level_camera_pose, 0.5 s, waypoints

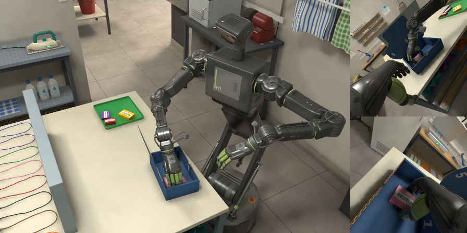R -2 1155 1061, 0 100 1, 36 1 -93, 63, tips 15 10 125, 21 87 126, 4 89 125, -13 89 122, -28 90 109. L 234 1021 1025, -17 99 0, 98 17 6, 66, tips 15 -6 124, 21 -88 126, 4 -87 125, -13 -88 122, -27 -89 109. Base. Camera 1180, 0 60 80, 100 0 0
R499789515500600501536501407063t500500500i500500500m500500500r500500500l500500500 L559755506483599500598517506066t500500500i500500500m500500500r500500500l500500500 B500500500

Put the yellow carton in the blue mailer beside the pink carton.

R496767525500600501530501405073t500493500i500504500m500502500r500503500l500503499 Lt500501500
